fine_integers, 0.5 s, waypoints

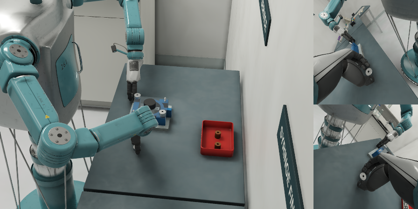R 399 -176 19, 0 0 -100, -26 97 0, 33, tips 15 22 124, 24 71 125, 6 71 125. L 336 121 18, 0 0 -100, -17 99 0, 33, tips 15 -23 124, 24 -71 126, 7 -71 125. Base. Camera 600 -1296 1062, -9 79 -61, 99 12 0
39865,-17562,1930,-4126,31120,-7,3345,1502,2245,12422,2360,7060,12507,625,7120,12476,33554,12122,1817,2672,-31282,-44,3271,1542,-2313,12421,2422,-7079,12553,656,-7089,12505,0,0,0

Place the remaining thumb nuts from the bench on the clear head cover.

39906,-17544,1574,-4129,31108,-22,1612,1502,3345,12422,2360,6060,12507,625,6120,12476,33512,12116,1494,2688,-31283,-61,1437,1542,-3413,12421,2422,-5878,12552,656,-5989,12505,3,-1,0
